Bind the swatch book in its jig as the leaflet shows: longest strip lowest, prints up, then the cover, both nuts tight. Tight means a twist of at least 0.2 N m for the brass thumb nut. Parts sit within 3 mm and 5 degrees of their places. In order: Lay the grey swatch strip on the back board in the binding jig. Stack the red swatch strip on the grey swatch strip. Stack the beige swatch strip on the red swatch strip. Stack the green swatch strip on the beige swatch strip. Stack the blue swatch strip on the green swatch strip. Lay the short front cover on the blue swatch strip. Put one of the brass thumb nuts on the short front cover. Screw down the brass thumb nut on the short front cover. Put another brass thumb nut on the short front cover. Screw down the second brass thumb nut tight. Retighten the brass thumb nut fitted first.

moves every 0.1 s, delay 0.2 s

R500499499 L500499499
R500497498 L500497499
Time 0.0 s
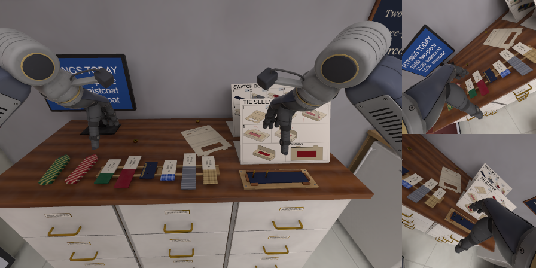C532 R547559345500600500498500600096t515488623i521606624m504606625r487607622l472604602e605552291 L432560351500600500502500400096t515512623i521394624m504394625r487393622l472396602e385553280 E499532

R500490498e499491501 L501490498e501491501
R500482499e499483501 L501481498e501483501
R500476498e499478501 L500476498e501478502
R501476498e499478501 L500476498e501478502
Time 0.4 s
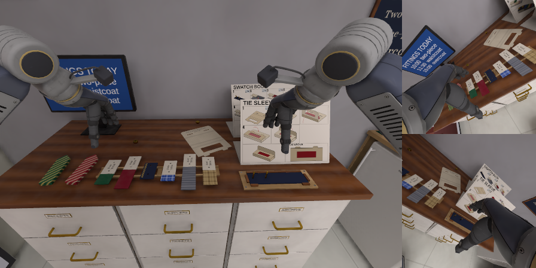C532 R546558344500600500498500600096t515488623i521606624m504606625r487607622l472604602e605553291 L433559351500600500502500400096t515512623i521394624m504394625r487393622l472396602e385553280 E499532

R501476499e499478501 L500477499e501478501
R500481499e500481500 L500481499e501481501
R500488499e501486500 L500488499e499486500
hold
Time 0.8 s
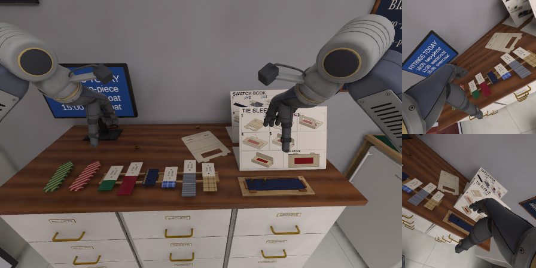C532 R547557345500600500498500600096t515488623i521606624m504606625r487607622l472604602e605552291 L432559351500600500502500400096t515512623i521394624m504394625r487393622l472396602e385553281 E499532

hold
R500500498
hold
hold
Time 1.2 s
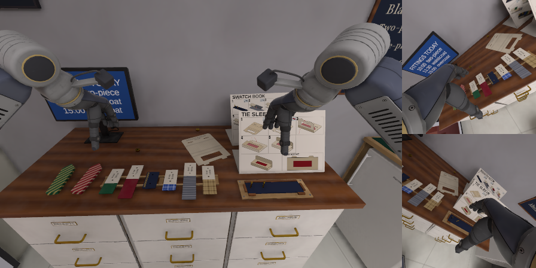C532 R547559345500600500498500600096t515488623i521606624m504606625r487607622l472604602e605553291 L432561351500600500502500400096t515512623i521394624m504394625r487393622l472396602e385553280 E499532

Le502505504
Le506514511
Le509519515
Le510520515
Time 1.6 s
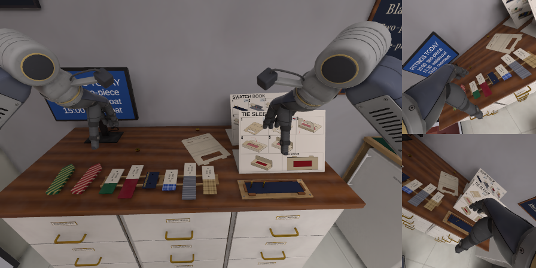C532 R546559344500600500498500600096t515488623i521606624m504606625r487607622l472604602e605553291 L432560351500600500502500400096t515512623i521394624m504394625r487393622l472396602e385554281 E499532

hold
hold
hold
hold
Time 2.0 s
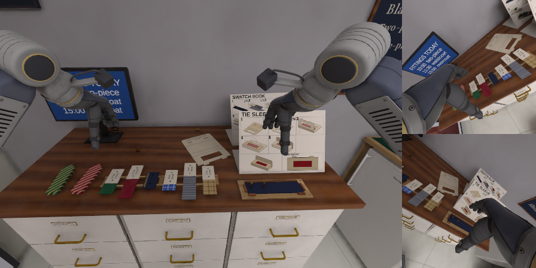C532 R546559344500600500498500600096t515488623i521606624m504606625r487607622l472604602e605553291 L432561351500600500502500400096t515512623i521394624m504394625r487393622l472396602e388561286 E499532

Re497505504
Re492512510
Re489516513
hold
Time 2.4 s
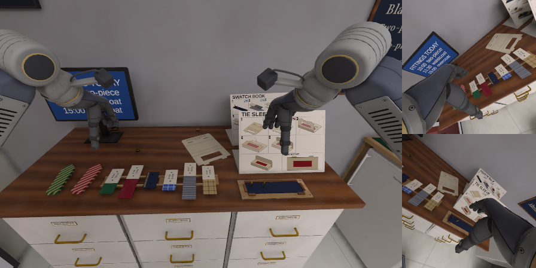C532 R547559344500600500498500600096t515488623i521606624m504606625r487607622l472604602e605553292 L432561351500600500502500400096t515512623i521394624m504394625r487393622l472396602e388560286 E499532

hold
hold
hold
B501502499
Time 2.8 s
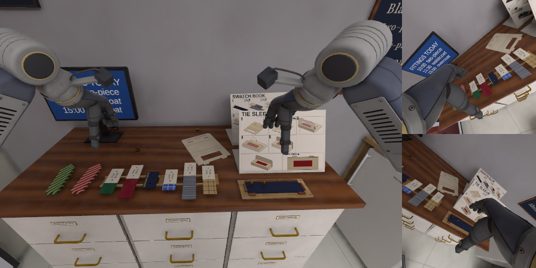C532 R547558344500600500498500600096t515488623i521606624m504606625r487607622l472604602e603557294 L432560351500600500502500400096t515512623i521394624m504394625r487393622l472396602e389560286 E499532

B503508496
B506516492
B510525488
B514533485
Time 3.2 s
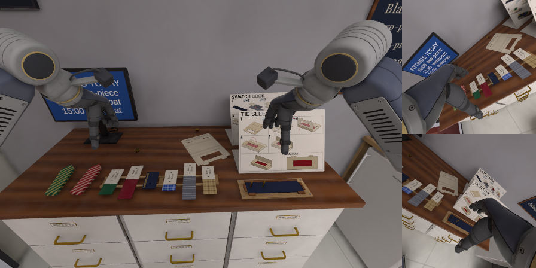C532 R546558345500600500498500600096t515488623i521606624m504606625r487607622l472604602e602557295 L432560351500600500502500400096t515512623i521394624m504394625r487393622l472396602e388560286 E499532

B516540481
B519547478
B521552476
B523556473
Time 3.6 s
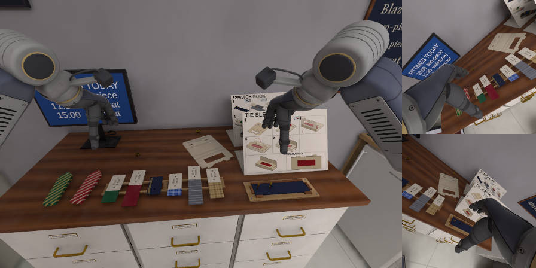C532 R546558345500600500498500600096t515488623i521606624m504606625r487607622l472604602e604557295 L432560352500600500502500400096t515512623i521394624m504394625r487393622l472396602e390560284 E499532

B525559471
B526561471
R499500500 B526562471
B526562470
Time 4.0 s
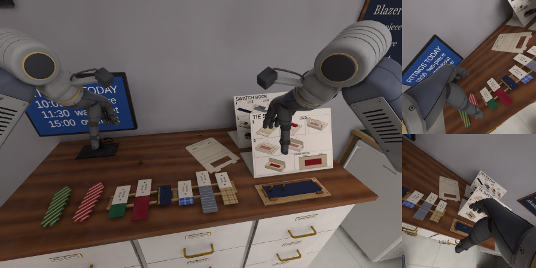C532 R546558345500600500498500600096t515488623i521606624m504606625r487607622l472604602e605557295 L432560352500600500502500400096t515512623i521394624m504394625r487393622l472396602e391560284 E499532

B526561471
B524558472
B522554474
B520550476
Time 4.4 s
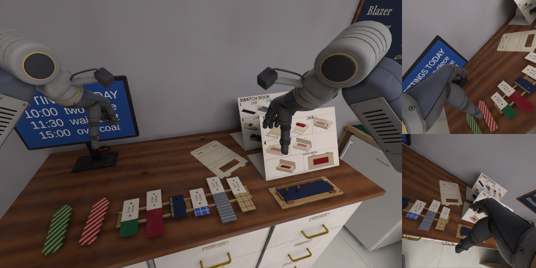C532 R547558345500600500498500600096t515488623i521606624m504606625r487607622l472604602e606557295 L432560351500600500502500400096t515512623i521394624m504394625r487393622l472396602e392560284 E499532

B518544479
B515537482
B512529486
B509521490
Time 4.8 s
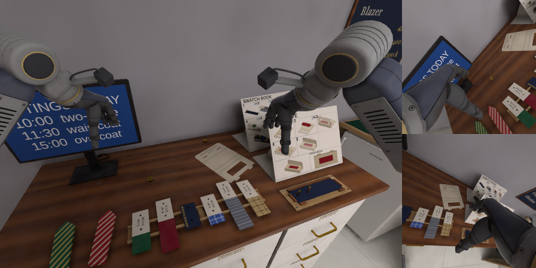C532 R547558344500600500498500600096t515488623i521606624m504606625r487607622l472604602e605557294 L433560351500600500502500400096t515512623i521394624m504394625r487393622l472396602e391560284 E499532

B505513494
hold
hold
hold
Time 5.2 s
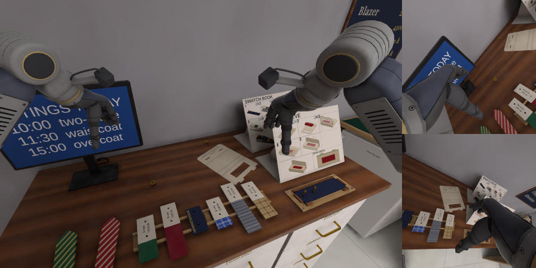C532 R547558344500600500498500600096t515488623i521606624m504606625r487607622l472604602e604557294 L433560351500600500502500400096t515512623i521394624m504394625r487393622l472396602e390560285 E499532

hold
hold
hold
hold
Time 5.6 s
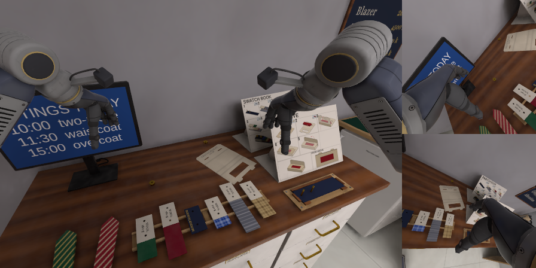C532 R546558345500600500498500600096t515488623i521606624m504606625r487607622l472604602e602557295 L432560351500600500502500400096t515512623i521394624m504394625r487393622l472396602e388560286 E499532

hold
hold
hold
E497501
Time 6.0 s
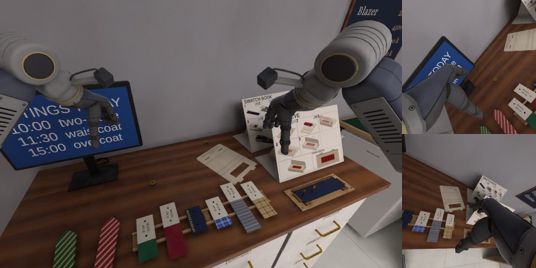C532 R547558344500600500498500600096t515488623i521606624m504606625r487607622l472604602e603557294 L432560351500600500502500400096t515512623i521394624m504394625r487393622l472396602e389560286 E499532

E479508
E449518
E418529
E402535
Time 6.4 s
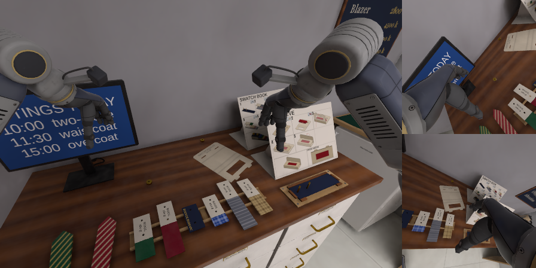C533 R541558347500600500493500600096t515488623i521606624m504606625r487607622l472604602e599557299 L427560348500600500507500400096t515512623i521394624m504394625r487393622l472396602e386560281 E496533

E407534
E432525
hold
hold
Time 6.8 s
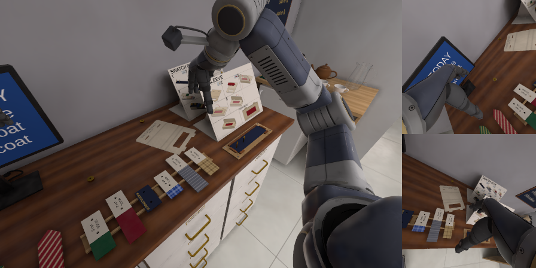C541 R493555355500600500456500590096t515488623i521606624m504606625r487607622l472604602e564554334 L386557313500600500544500410096t515512623i521394624m504394625r487393622l472396602e374557236 E474541

hold
hold
hold
hold
hold
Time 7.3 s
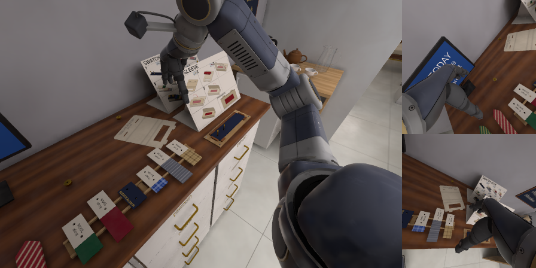C543 R481554355500600500448500585096t515488623i521606624m504606625r487607622l472604602e555553340 L379556303500600500552500415096t515512623i521394624m504394625r487393622l472396602e374556225 E469543

hold
Ri501500500r500489501l500498501
Ri502500500m501500500r500458494l502476507
Ri502500500m502500500r502437467l506446496
Rm502500500r503450448l507439468
Rl505462455
Rl501489465
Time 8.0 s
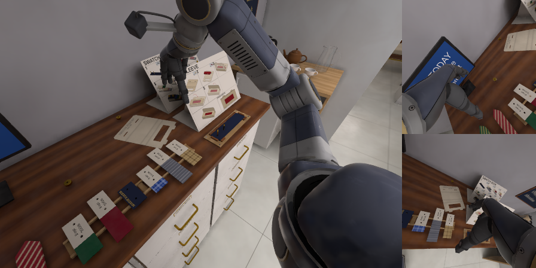C543 R481554355500600500448500585096t515488623i523605624m505606625r488550602l476562605e555553340 L379556303500600500552500415096t515512623i521394624m504394625r487393622l472396602e374556225 E469543

Rl500500486
Rt500501500i501498501m500499500r500500495l500501494
R500501499500501500500t500509501i500488501m500491500
R500504499500502500500t500511501i500486501m500488500e504498499
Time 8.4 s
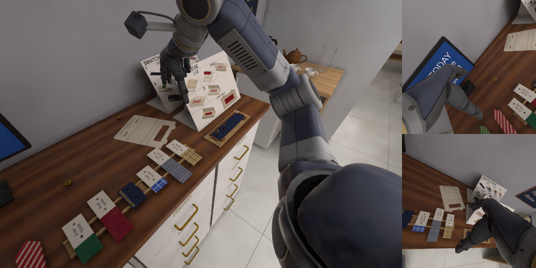C543 R481554355500600500448500585096t515488623i523606624m506606625r490540570l478538563e555553340 L379556303500600500552500415096t515512623i521394624m504394625r487393622l472396602e374556225 E469543

R499510499500505500500t500514501i500489500m500488500e506495498
R497516500500508500500t500503501i500502500m500499500e509493497
R495523501500511500500t500513501i500496501m500494500r500501498l500500498e508491497
R494530501500515500500t500503500i500497500m500496500r500501500l501500500e505488497
